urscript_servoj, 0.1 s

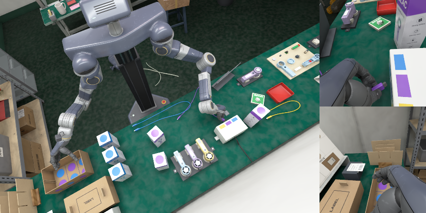R joints 94 39 -61 119 11 -84 90, 427 -518 247, 71 -2 -71, -3 -100 0, 93, tips 15 -7 124, 21 101 125, 3 100 125, -13 101 122, -27 98 106. L joints 59 57 -90 83 25 -98 153, 503 403 41, 42 4 -91, 47 -86 18, 0, tips 19 -37 124, 18 -55 126, 4 -40 110, -10 -42 56, -22 -41 51. Torso joints 600. Base. Camera 766 -14 1111, -44 7 -90, 39 91 -12
servoj([1.6367, 0.6723, -1.0564, 2.0701, 0.2006, -1.4642, 1.5717]) # right
rq_move(9) # right
set_thumb([0.015, -0.007, 0.124]) # right
set_index([0.021, 0.101, 0.125]) # right
set_middle([0.003, 0.100, 0.125]) # right
set_ring([-0.013, 0.101, 0.122]) # right
set_little([-0.027, 0.098, 0.106]) # right
servoj([1.0226, 0.9878, -1.5794, 1.4476, 0.4393, -1.7018, 2.6705]) # left
rq_move(255) # left
set_thumb([0.019, -0.037, 0.124]) # left
set_index([0.018, -0.055, 0.126]) # left
set_middle([0.004, -0.040, 0.110]) # left
set_ring([-0.010, -0.042, 0.056]) # left
set_little([-0.022, -0.041, 0.051]) # left
set_torso([0.600])
set_base([0.000, 0.000, 0.0000])

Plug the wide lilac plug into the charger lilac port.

servoj([1.6357, 0.6724, -1.0570, 2.0690, 0.1992, -1.4639, 1.5722]) # right
rq_move(8) # right
set_middle([0.004, 0.101, 0.125]) # right
set_little([-0.028, 0.101, 0.104]) # right
servoj([1.1507, 0.9644, -1.5441, 1.5091, 0.5130, -1.5868, 2.5488]) # left
set_thumb([0.021, -0.054, 0.117]) # left
set_index([0.019, -0.040, 0.119]) # left
set_middle([0.005, -0.041, 0.112]) # left
set_ring([-0.010, -0.043, 0.056]) # left
set_little([-0.021, -0.041, 0.051]) # left
set_base([0.000, 0.000, -0.0004])
